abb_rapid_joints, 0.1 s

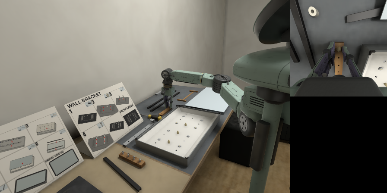R joints 28 100 -88 65 -82 96 -82, 859 61 31, 0 0 -100, -86 -51 0, 21. Torso joints 549. Base. Camera -188 630 548, 88 -33 -34, -38 -92 -9
MoveAbsJ [27.5,100.2,-87.7,65.0,-81.6,96.3,-82.2], vmax, fine, tool0;
g_MoveTo 21.2;
Set_torso [548.5];
Set_base [0.0,0.0,0.0];

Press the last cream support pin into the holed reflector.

MoveAbsJ [27.5,100.2,-87.7,65.1,-81.6,96.3,-82.2], vmax, fine, tool0;
